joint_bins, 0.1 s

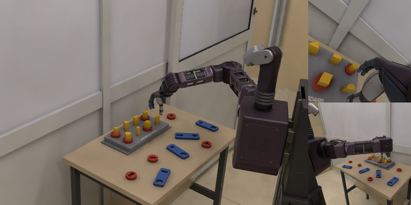R joints 95 73 -102 104 53 -74 80, 503 -396 103, -1 -1 -100, 75 -66 -1, 56, tips 12 5 105, 20 74 106, 5 74 105, -8 34 55, -18 33 48. Torso joints 602. Base. Camera 111 1399 1051, 20 -87 -44, -97 -24 5

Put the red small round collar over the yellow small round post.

122 139 128 122 129 145 116 178 128 128 128 128 128 128 128 128 128 128 128 128 128 128 128 128 128 128 128
